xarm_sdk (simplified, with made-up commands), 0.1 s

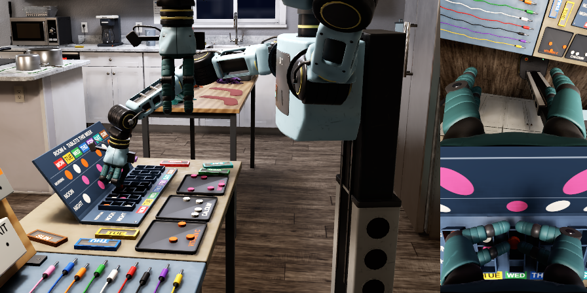R 590 -240 35, 20 -4 -98, -18 -98 0, 6, tips 19 -12 108, 19 10 107, -19 13 108, -19 -13 108. L 358 312 400, 0 0 -100, 0 -100 0, 112, tips 19 66 131, 19 -66 131, -19 -66 131, -19 66 131. Base. Camera 318 1277 572, -3 -96 -26, -100 4 -1
right.set_servo_cartesian([590.4, -240.5, 34.9, 180.0, -11.5, -10.1])
right.set_gripper_position(45)
right.move_thumb(18.6, -12.0, 107.6)
right.move_index(18.6, 10.1, 106.9)
right.move_middle(-18.6, 13.3, 108.4)
right.move_ring(-18.6, -13.1, 108.3)
left.set_servo_cartesian([358.3, 311.7, 399.8, 179.9, 0.1, 0.0])
left.set_gripper_position(850)
left.move_thumb(18.6, 66.1, 131.0)
left.move_index(18.6, -66.1, 131.0)
left.move_middle(-18.6, -66.1, 131.0)
left.move_ring(-18.6, 66.1, 131.0)
base.move(0.0, 0.0, 0.0)

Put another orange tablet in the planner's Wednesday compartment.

right.set_servo_cartesian([592.6, -246.3, 26.2, 179.7, -11.8, -10.1])
right.move_thumb(18.6, -12.5, 107.7)
right.move_index(18.6, 10.2, 107.0)
right.move_middle(-18.6, 10.2, 106.8)
right.move_ring(-18.6, -10.1, 106.7)
left.set_servo_cartesian([358.2, 312.1, 399.7, 179.9, 0.1, 0.0])
